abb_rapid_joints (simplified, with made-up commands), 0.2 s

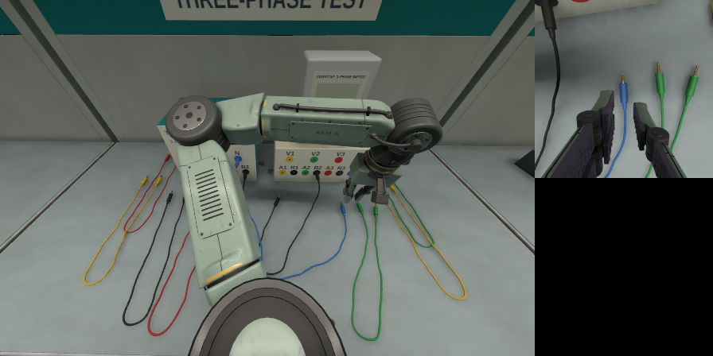R joints -27 110 72 125 -104 -93 -91, 552 -242 96, 21 -3 -98, -17 -99 0, 19. Torso joints 597. Base. Head 0 46. Camera 237 0 488, 70 0 -72, 0 -100 0
MoveAbsJ [-27.5,109.8,72.5,125.0,-103.9,-92.6,-91.0], v10, fine, tool0;
g_MoveTo 19.2;
Set_torso [596.9];
Set_base [0.0,0.0,0.0];
Set_head [-0.1,45.8];

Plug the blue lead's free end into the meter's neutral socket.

MoveAbsJ [-27.5,109.4,73.0,125.4,-103.3,-92.3,-91.1], v30, fine, tool0;
